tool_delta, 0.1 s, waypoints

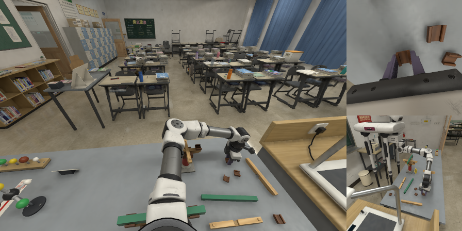R 345 654 417, 0 100 0, -12 0 -99, 29. Base. Camera 681, 0 59 81, 100 0 0

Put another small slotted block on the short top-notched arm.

R480503441500500499471 B500500500
